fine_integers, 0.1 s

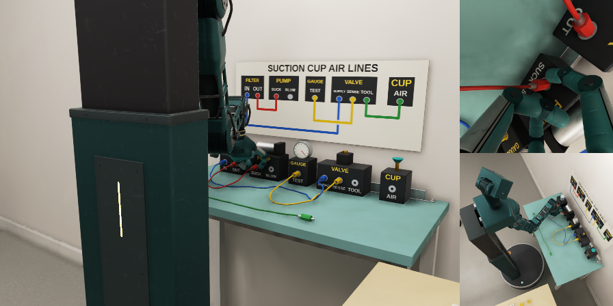R 553 118 40, 67 -6 -74, 73 -6 68, 36, tips 0 30 106, 20 11 152, -23 13 150. Base. Camera -672 -518 376, 84 50 -20, 51 -86 0
55291,11773,4030,18511,16997,6616,3585,0,2971,10638,1989,1149,15219,-2251,1300,14994,0,0,0

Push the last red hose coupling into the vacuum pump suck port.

55215,11714,4122,18508,17004,6617,3588,0,2958,10669,1950,1132,15256,-2151,1300,15294,12,0,-3
